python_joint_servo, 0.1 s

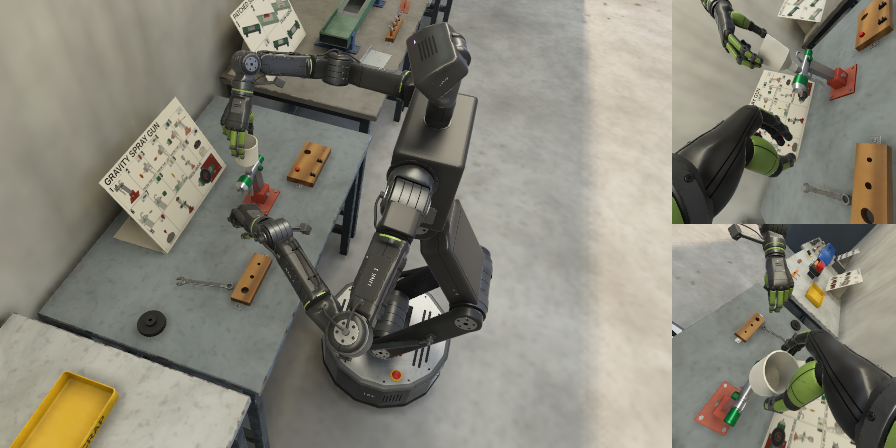R joints 83 14 -65 64 99 -82 -45, 538 16 1068, -1 -1 -100, -7 100 -1, 80, tips 15 -1 125, 23 94 126, 6 93 125, -10 40 66, -22 40 59. L joints 8 65 -16 127 58 -42 -15, 454 243 970, 46 -1 -89, -57 77 -30, 18, tips 15 -30 124, 24 -64 125, 6 -63 125, -10 -40 66, -21 -39 60. Torso joints 455. Base. Camera 20 1005 2042, 14 -62 -77, -96 -29 6
right.servo_j([1.444, 0.240, -1.128, 1.124, 1.732, -1.438, -0.784])
right.gripper.move(0.080)
right.move_thumb(0.015, -0.001, 0.125)
right.move_index(0.023, 0.094, 0.126)
right.move_middle(0.006, 0.093, 0.125)
right.move_ring(-0.010, 0.040, 0.066)
right.move_little(-0.022, 0.040, 0.059)
left.servo_j([0.146, 1.134, -0.273, 2.212, 1.011, -0.736, -0.258])
left.gripper.move(0.018)
left.move_thumb(0.015, -0.030, 0.124)
left.move_index(0.024, -0.064, 0.125)
left.move_middle(0.006, -0.063, 0.125)
left.move_ring(-0.010, -0.040, 0.066)
left.move_little(-0.021, -0.039, 0.060)
torso.move(0.455)
base.move(0.000, 0.000, 0.000)

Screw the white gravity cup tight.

right.servo_j([1.444, 0.244, -1.127, 1.128, 1.733, -1.439, -0.783])
right.gripper.move(0.072)
right.move_thumb(0.015, 0.004, 0.124)
right.move_index(0.023, 0.090, 0.126)
right.move_middle(0.006, 0.088, 0.125)
right.move_ring(-0.010, 0.040, 0.065)
right.move_little(-0.021, 0.040, 0.059)
left.servo_j([0.146, 1.133, -0.273, 2.216, 1.007, -0.739, -0.255])
left.move_ring(-0.010, -0.040, 0.065)
